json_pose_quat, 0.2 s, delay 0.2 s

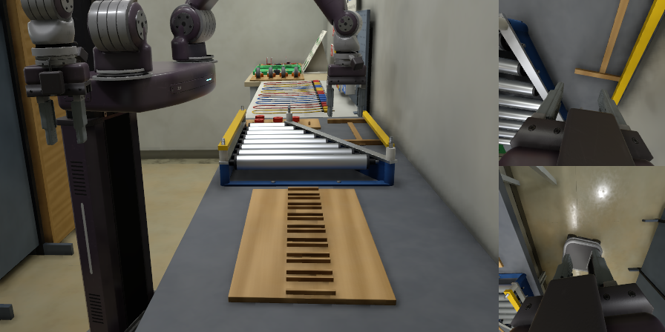R 102 -445 147, 0 0 -100, -92 -40 0, 40. L 498 162 95, -1 -1 -100, 97 24 -1, 67. Base. Camera 674 -1123 325, -32 91 -28, 95 32 -3
{"right": {"position": [0.102, -0.445, 0.147], "rotation": [0.001, -0.835, 0.550, 0.001], "gripper": 0.040}, "left": {"position": [0.498, 0.162, 0.095], "rotation": [0.001, -0.616, -0.787, 0.006], "gripper": 0.067}, "base": [0.000, 0.000, 0.000]}

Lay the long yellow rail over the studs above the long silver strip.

{"right": {"position": [0.102, -0.444, 0.147]}, "left": {"position": [0.566, 0.210, 0.086], "rotation": [-0.001, -0.616, -0.787, 0.000]}}
